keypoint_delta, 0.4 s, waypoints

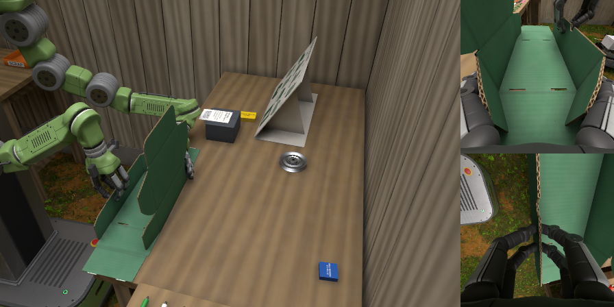R -334 795 829, 20 98 -6, 94 -20 -26, 0, tips 18 -7 146, 18 7 146, -18 8 147, -18 -6 146. L -213 834 977, -26 40 -88, -96 0 28, 126, tips 19 91 135, 18 -88 138, -18 -87 138, -18 87 139. Base. Camera 1640, 0 61 79, 100 0 0

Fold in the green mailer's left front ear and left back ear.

R500501504498499499498499498t500511495i500485492m500482491r500515493 L494503487506496497498496501t500496502i500500500m500502500r500499500 B500500500
